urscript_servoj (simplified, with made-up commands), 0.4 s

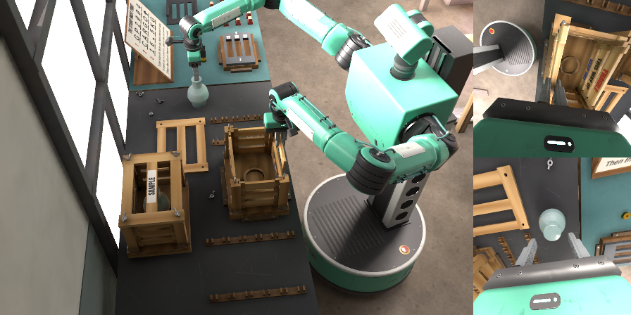R joints 121 62 -122 82 -75 88 31, 617 -513 179, 0 0 -100, -26 -97 0, 66. L joints 119 20 -100 105 116 -84 -24, 484 4 245, 1 0 -100, 96 -27 0, 8. Torso joints 542. Base. Camera 980 956 1472, -21 -60 -77, -93 36 -2
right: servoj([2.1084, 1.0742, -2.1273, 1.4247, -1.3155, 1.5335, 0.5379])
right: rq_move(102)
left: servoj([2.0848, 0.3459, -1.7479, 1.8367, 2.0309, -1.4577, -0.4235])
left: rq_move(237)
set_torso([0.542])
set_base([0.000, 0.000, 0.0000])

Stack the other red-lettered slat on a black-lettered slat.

right: servoj([2.1077, 1.0746, -2.1275, 1.4254, -1.3159, 1.5324, 0.5381])
left: servoj([2.0553, 0.3421, -1.7813, 1.8563, 1.9985, -1.4166, -0.4062])
left: rq_move(255)
set_base([0.000, 0.000, 0.0002])
